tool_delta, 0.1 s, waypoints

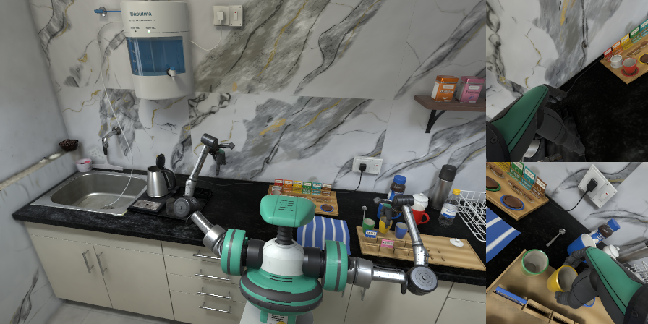R 702 914 1157, -1 100 0, 22 0 98, 47, tips 15 13 124, 23 75 125, 6 76 125, -10 40 61, -21 40 55. L -123 702 1338, 0 100 0, -20 0 -98, 96, tips 15 12 123, 21 -106 124, 4 -106 125, -13 -107 122, -28 -104 102. Base. Camera 1010, 0 45 89, 100 1 0

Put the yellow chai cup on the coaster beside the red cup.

R512505448501501499486t501511500i499494499m500493498r500500497l500500498 L500500500500500500500 B500500500
